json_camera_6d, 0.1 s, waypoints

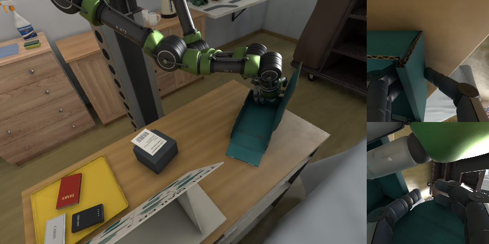R 415 -142 809, 65 -12 75, 22 -91 -34, 19, tips 0 -17 145, 12 19 147, -12 19 147. L 370 -110 881, 24 82 52, 59 -55 59, 4, tips 0 1 141, 12 -22 146, -12 -19 146. Base. Camera 1430, -8 -69 -72
{"right": {"position": [0.415, -0.142, 0.809], "rotation": [-0.726, -0.385, 0.569, 0.220, -0.915, -0.338], "gripper": 0.019, "thumb": [0.000, -0.017, 0.145], "index": [0.012, 0.019, 0.147], "middle": [-0.012, 0.019, 0.147]}, "left": {"position": [0.370, -0.110, 0.881], "rotation": [-0.767, -0.166, 0.620, 0.594, -0.549, 0.588], "gripper": 0.004, "thumb": [0.000, 0.001, 0.141], "index": [0.012, -0.022, 0.146], "middle": [-0.012, -0.019, 0.146]}, "base": [0.000, 0.000, 0.000]}

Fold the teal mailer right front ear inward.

{"right": {"position": [0.412, -0.139, 0.811], "rotation": [-0.729, -0.386, 0.565, 0.217, -0.913, -0.344], "gripper": 0.079, "thumb": [0.000, -0.068, 0.142], "index": [0.012, 0.035, 0.147], "middle": [-0.012, 0.035, 0.147]}, "left": {"position": [0.372, -0.107, 0.883], "rotation": [-0.764, -0.180, 0.620, 0.599, -0.555, 0.577], "gripper": 0.000, "thumb": [0.000, -0.020, 0.126], "index": [0.012, 0.001, 0.137], "middle": [-0.012, 0.002, 0.137]}, "base": [0.000, 0.000, 0.000]}
